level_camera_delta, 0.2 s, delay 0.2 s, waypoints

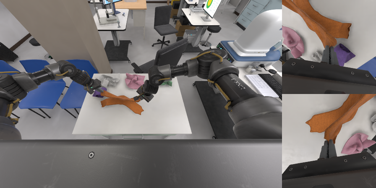R 4 625 358, -24 95 20, -73 -31 61, 3. L -318 627 425, 29 95 14, -92 31 -22, 3. Base. Camera 1553, 0 85 53, 100 0 0

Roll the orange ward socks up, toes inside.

R500530500499501499497 L500530500500500501499 B501500499
